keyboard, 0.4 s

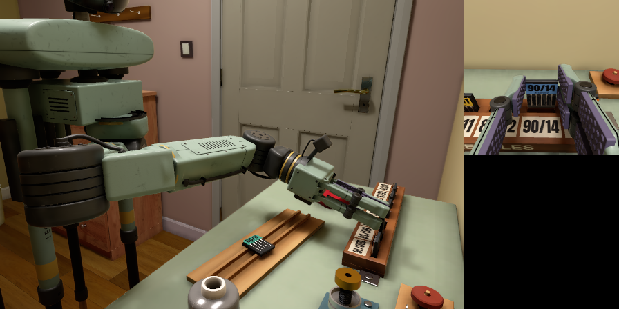R 251 245 502, 82 28 -50, -52 0 -86, 35. Base. Camera 1226, 0 29 96, 100 -1 0

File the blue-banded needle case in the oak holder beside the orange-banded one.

> f9 x5
